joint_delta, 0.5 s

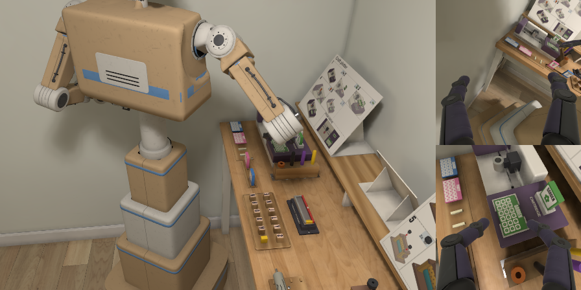R joints -32 50 -5 107 -15 -21 137, 315 -404 923, 64 15 -76, 22 -97 -1, 62, tips 0 -40 146, 0 39 147. L joints -43 4 15 117 -55 -8 113, 217 155 979, 62 -63 -46, -48 -77 41, 126, tips 0 75 146, 0 -74 147. Torso joints 701. Base. Camera -937 -727 1805, 73 36 -58, 44 -90 1

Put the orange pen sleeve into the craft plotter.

R417366508596692345433501t500499500i500500500 L499500500501500499501500 B500500500
